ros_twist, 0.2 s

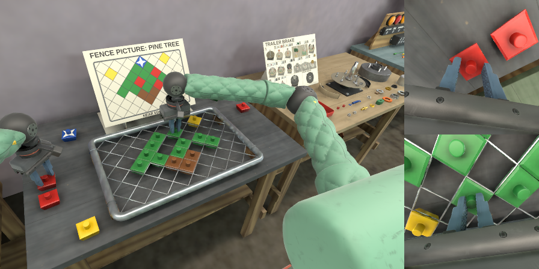R 762 -234 62, 1 0 -100, 21 98 0, 16. L 846 242 41, 0 0 -100, -51 86 0, 36. Base. Camera 143 245 710, 53 -55 -65, -67 -73 7

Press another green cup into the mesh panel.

right_twist: {linear: {x: 0.008, y: -0.003, z: 0.042}, angular: {x: 0.00, y: 0.00, z: 0.00}}
right_gripper: {position: 0.000}
left_twist: {linear: {x: 0.006, y: -0.001, z: -0.017}, angular: {x: 0.00, y: 0.00, z: 0.00}}
left_gripper: {position: 0.036}
cmd_vel: {linear: {x: 0.000, y: 0.000}, angular: {z: 0.00}}
